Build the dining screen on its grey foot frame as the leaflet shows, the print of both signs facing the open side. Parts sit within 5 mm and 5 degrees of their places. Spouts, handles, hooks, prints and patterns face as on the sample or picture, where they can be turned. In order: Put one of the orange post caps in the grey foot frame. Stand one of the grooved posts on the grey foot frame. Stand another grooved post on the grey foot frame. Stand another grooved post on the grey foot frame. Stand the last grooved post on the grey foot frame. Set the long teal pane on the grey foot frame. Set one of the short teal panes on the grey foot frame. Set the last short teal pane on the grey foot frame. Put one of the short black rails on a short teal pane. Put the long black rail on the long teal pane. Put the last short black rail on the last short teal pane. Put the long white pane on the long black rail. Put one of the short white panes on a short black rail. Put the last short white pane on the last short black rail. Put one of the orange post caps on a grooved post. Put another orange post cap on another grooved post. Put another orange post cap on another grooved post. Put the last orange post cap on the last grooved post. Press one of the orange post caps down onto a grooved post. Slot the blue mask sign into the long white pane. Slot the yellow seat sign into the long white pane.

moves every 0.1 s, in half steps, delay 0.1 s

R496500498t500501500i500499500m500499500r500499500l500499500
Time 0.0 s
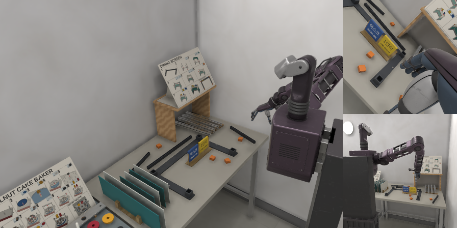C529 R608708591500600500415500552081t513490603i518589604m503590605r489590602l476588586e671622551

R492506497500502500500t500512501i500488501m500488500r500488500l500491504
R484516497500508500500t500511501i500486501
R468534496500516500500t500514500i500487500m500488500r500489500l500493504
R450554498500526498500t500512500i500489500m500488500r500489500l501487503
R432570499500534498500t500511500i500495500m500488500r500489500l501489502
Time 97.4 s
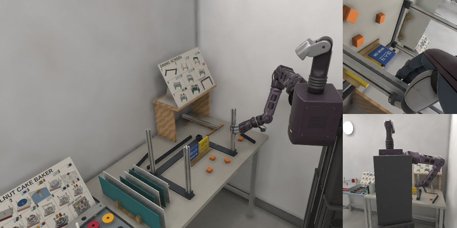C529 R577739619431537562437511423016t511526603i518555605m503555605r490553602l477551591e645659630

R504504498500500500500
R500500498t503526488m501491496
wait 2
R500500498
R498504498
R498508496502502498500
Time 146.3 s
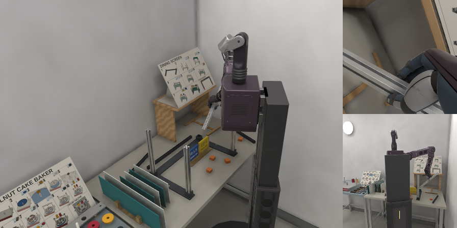C529 R554733681509593537411491544016t513525604i517554605m503554605r490553602l476551591e579628662

R480500471518462497500
R480500471518462497500
R480500471518464497500
R480500473518464495500
R480500473518462495500
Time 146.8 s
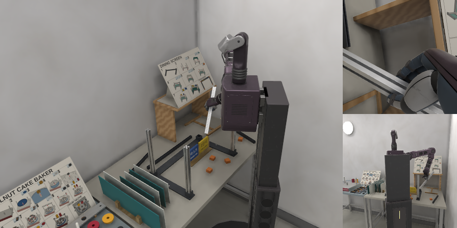C529 R549733675498585552401490512016t513525604i517554605m504554605r490553602l477552591e579632663

R482500471518462495500
R482500471516462497500
R482500473516462497500
R482500473518462495500
R482500473518464495500
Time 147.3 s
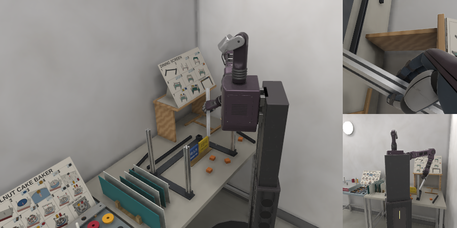C529 R544733669482578561402495478016t513525604i517554605m504554605r490553602l477552591e579634663

R482500473518464495500
R482500473518462497500
R480500473518462497500
R480500475518462495500
R482500475516464495500
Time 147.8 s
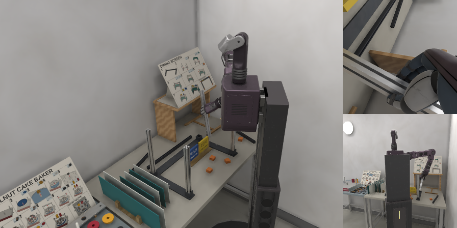C529 R539733663465569564414504449016t513525604i517554605m504554605r490553602l477552591e578636664

R480500475518462495500t499528488m500492496
R478500478518462497500
R472500480518462495500
R463500487516464495500
R446498500514468497500
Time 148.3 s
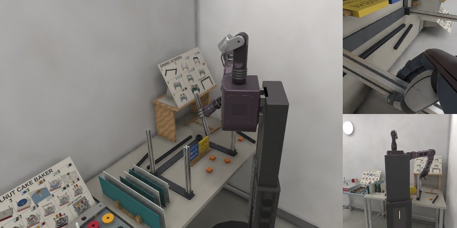C529 R533734658448561560435517426017t512525604i517554605m504554604r490553602l477552591e578636664

R433498515512474497500
R439498519508484497500
R457498517
R479498508
hold
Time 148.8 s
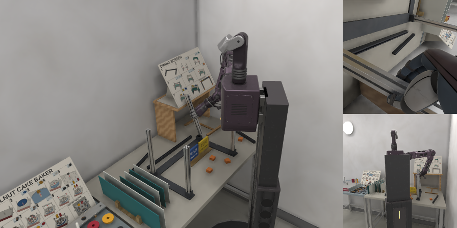C529 R520733662441558555447523418017t512525604i517554605m504554604r490553602l477552591e578637664

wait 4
R500500496
hold
hold
hold
R498502498
R496504498502498496500
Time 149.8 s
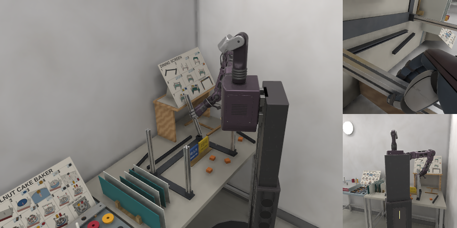C529 R520734662441559555447523419017t512525604i517554605m504554604r490553602l477552591e578638664

R494506498502498494500
R496508498
R498510496
R500508496
R500508496
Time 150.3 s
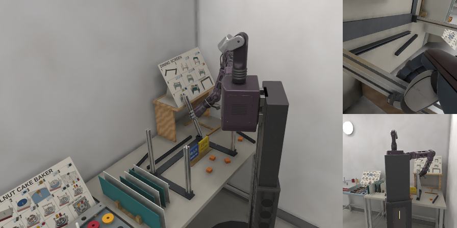C529 R519735662442560555448525418017t512525604i517554605m504554604r490553602l477552591e578639664

R500508498
R500508498
R502508498
R500498498
R502496498
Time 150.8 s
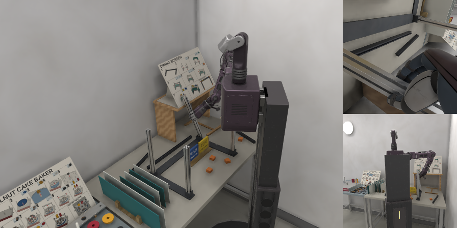C529 R519737662441559555448525418017t511525604i517554605m504554604r490553602l476552591e578641664

hold
hold
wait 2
R500498496
R500496496
R492496497
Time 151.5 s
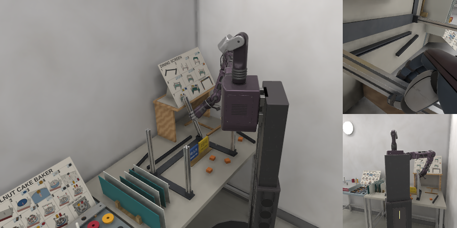C529 R519737662442560555448525418017t511525604i517554605m504554604r490553602l477552591e578641664

R484498495
R480500496
R482500495
R496500498501500508500
R512500499499500516500
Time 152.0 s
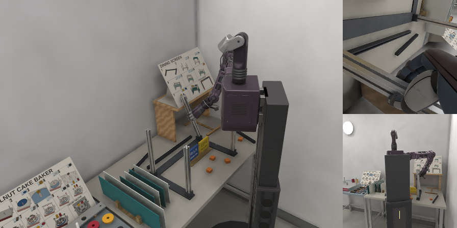C529 R516737662442560555448525418017t511525604i517554605m504554604r490553602l477552591e578642664

R526502500500500520500
R530502500498500522500t501528488i500486495m500492497r500497499l499498499
R532504500498500522500
R532506500498500522500
R534510499500500520500
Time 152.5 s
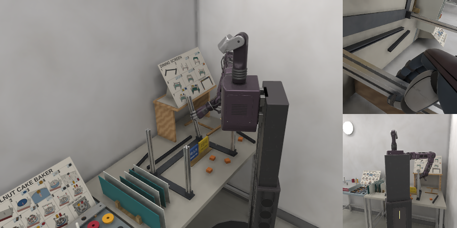C529 R521737662433551554445516418017t511525604i517554605m503554604r490553602l476552591e579645664

R532512498499500518500
R524512498501500514500
R516512499
hold
R502502498500500500500t501528488l501498500
